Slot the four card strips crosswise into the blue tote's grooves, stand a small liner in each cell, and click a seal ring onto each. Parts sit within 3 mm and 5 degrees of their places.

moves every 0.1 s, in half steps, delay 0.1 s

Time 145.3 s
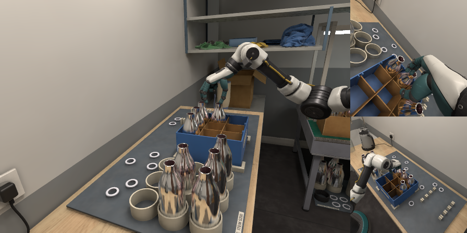C521 R535563455489599501401489505045t515516624i524577626m506577625r490540566l479539559e627562429

R447492386
R449492387
R449494387
R450496385
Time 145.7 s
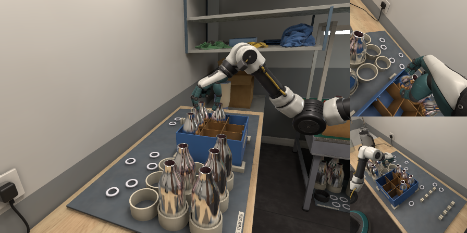C521 R525562433489599501401489505045t515516624i524577626m506577625r490540566l479539559e611569414

R448496384
R449496387
R449498387
R449500387501500503500
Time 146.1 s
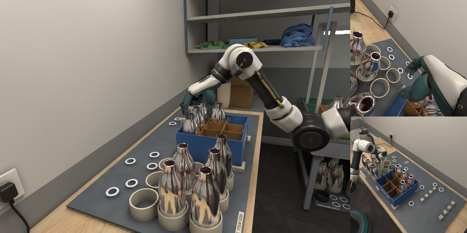C521 R514562411489599501401489505045t515516624i524577626m506577625r490540566l479539559e598572393

R449506387
R452514393
R464522418
R478526448
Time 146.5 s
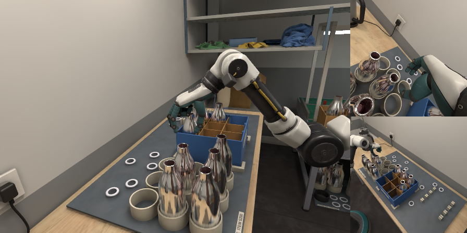C521 R504565390488599501401488505045t515516624i524577626m506577625r490540566l479539559e591571373

R493520477
hold
hold
hold
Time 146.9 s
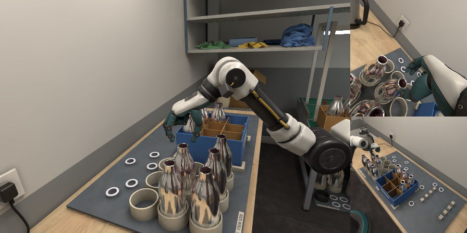C521 R502568386488599501401488505045t515516624i524577626m506577625r490540566l479539559e591572367

hold
R502514497500498500500
R501532498
R503542499
R503536499
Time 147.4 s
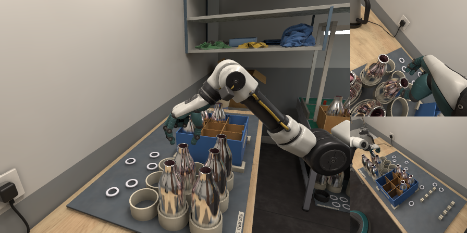C521 R502571386488599501401488504045t515516624i524577626m506577625r490540566l479539559e592574367

R501522498
hold
hold
hold
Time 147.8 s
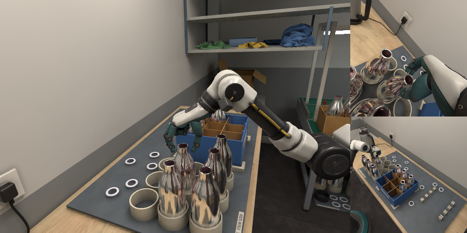C521 R502577386488599501401488504045t515516624i524577626m506577625r490540566l479539559e594576367

Rt500505500i500494500m500495500
hold
Rt500505500i500494500m500495500
Rt500504500i500494500m500495500
Rt500504500i500494500m500495500
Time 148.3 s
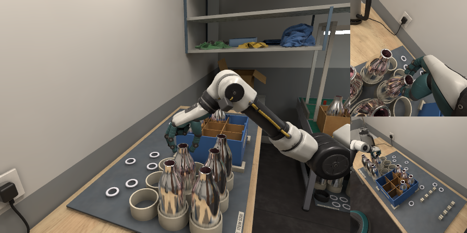C521 R502577386488599501401488504034t515521624i524570626m506572625r490540566l479539559e594576367

Rt500504500i500494500m500495500
Rt500499500i500494500m500495500
Rt500503499i499498499m500499499
Rt501512497i499496498m500497498r500500498l500500499
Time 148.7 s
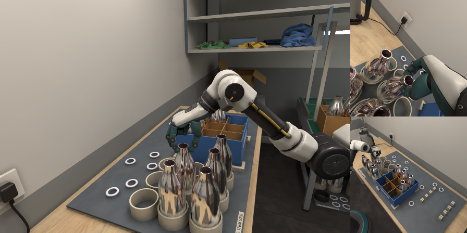C521 R502577386488599501401488504029t515522625i524564626m506567625r490540566l479539559e594576367

Rt502520495i499494498m500495498r500500497l501500497
R504488498t502520495i499492498m499492498
R504470498i499491497m499491497r500500497l501501497
R502448497i498490497r500500497
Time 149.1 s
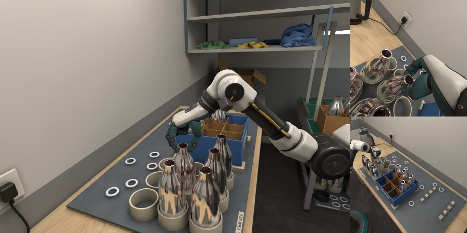C521 R502576386488599501401488504026t515525624i524565626m506568625r490540563l479539557e594576367

R502432497l500500498
R505422503t501518495r500501497l500500498
R509420515
R521424537r500501497l500501498
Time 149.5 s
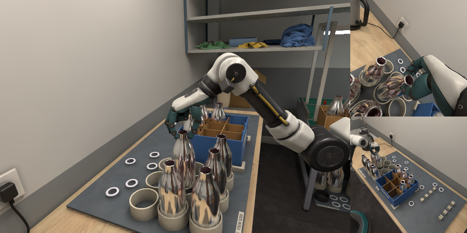C521 R503564387488599501401488505026t515525624i523565625m506567625r490541559l479540554e590571367

R536432563
R547438587
R553444600r500501499l500501499
R554450601498500499500
